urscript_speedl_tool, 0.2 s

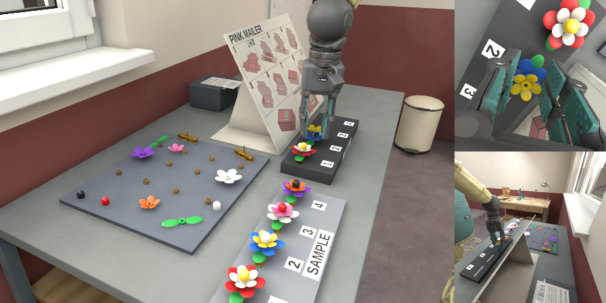R 201 329 728, 0 100 0, -99 0 16, 34. Base. Camera 404, 0 48 88, 100 -1 0

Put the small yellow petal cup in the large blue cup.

speedl(in_tool([-0.001, 0.000, 0.014, 0.00, 0.00, 0.00]), a=5)
rq_move(181)
set_base([0.000, 0.000, 0.00])
